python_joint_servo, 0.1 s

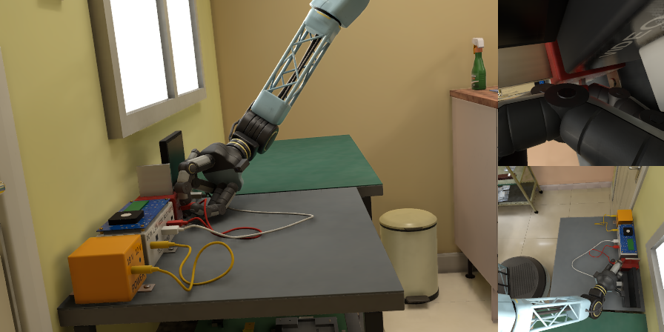R joints 49 88 26 65 -113 -45 -137, 901 -280 846, 73 56 -39, -37 -16 -92, 3, tips 0 -11 162, 30 -54 60, 0 15 173, -30 3 173. Torso joints 683. Camera 1006 782 1126, -22 -96 -20, -97 24 -10
arm.servo_j([0.848, 1.532, 0.449, 1.130, -1.977, -0.793, -2.395])
arm.gripper.move(0.003)
arm.move_thumb(0.000, -0.011, 0.162)
arm.move_index(0.030, -0.054, 0.060)
arm.move_middle(0.000, 0.015, 0.173)
arm.move_ring(-0.030, 0.003, 0.173)
torso.move(0.683)

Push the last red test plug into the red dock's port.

arm.servo_j([0.836, 1.545, 0.448, 1.096, -1.983, -0.804, -2.389])
arm.gripper.move(0.000)
arm.move_thumb(0.000, -0.005, 0.159)
arm.move_index(0.030, -0.053, 0.060)
arm.move_middle(0.000, 0.002, 0.168)
arm.move_ring(-0.030, 0.001, 0.172)
